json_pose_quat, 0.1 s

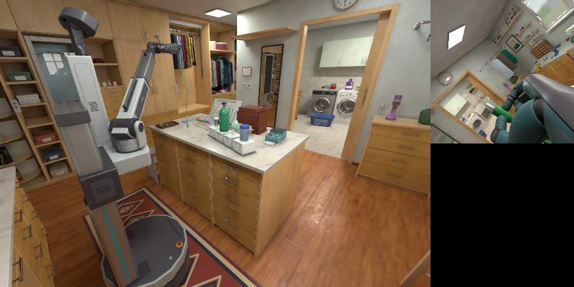R 656 356 1654, 92 38 -1, 38 -92 0, 0, tips 18 37 104, 19 61 104, 7 32 70, -8 29 64, -17 30 56. Base. Camera -168 -1093 1475, 58 72 -39, 77 -64 -3
{"arm": {"position": [0.656, 0.356, 1.654], "rotation": [0.135, -0.698, -0.140, -0.689], "gripper": 0.000, "thumb": [0.018, 0.037, 0.104], "index": [0.019, 0.061, 0.104], "middle": [0.007, 0.032, 0.070], "ring": [-0.008, 0.029, 0.064], "little": [-0.017, 0.030, 0.056]}, "base": [0.000, 0.000, 0.000]}

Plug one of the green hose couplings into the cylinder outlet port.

{"arm": {"position": [0.656, 0.357, 1.654], "rotation": [0.136, -0.699, -0.140, -0.688], "thumb": [0.019, 0.050, 0.095], "index": [0.021, 0.049, 0.097], "middle": [0.007, 0.032, 0.069], "ring": [-0.008, 0.029, 0.062], "little": [-0.016, 0.031, 0.057]}, "base": [0.003, 0.033, -0.008]}
